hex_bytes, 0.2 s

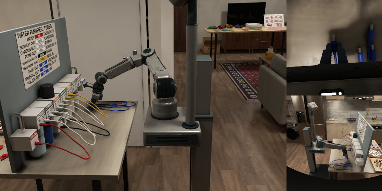R -376 732 1847, -34 94 -1, -8 -1 100, 13. Base. Camera 768, -1 33 94, 100 4 0

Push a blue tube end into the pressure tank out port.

74479D6167E87EC853FF0800800800
